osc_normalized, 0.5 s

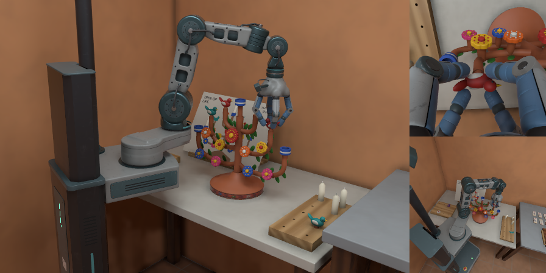R 492 -146 296, 0 0 -100, 49 87 0, 36, tips 0 -28 158, 28 0 157, 0 27 158, -28 0 157. Base. Camera -502 -1307 712, 50 81 -30, 85 -52 2

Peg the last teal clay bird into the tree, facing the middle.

[-0.026, -0.199, 0.303, -0.007, -0.004, -0.258, 0.44, 0.000, -0.019, 0.001, 0.021, 0.000, -0.003, 0.000, 0.016, 0.001, -0.020, 0.000, -0.004, 0.000, 0.000, 0.000]
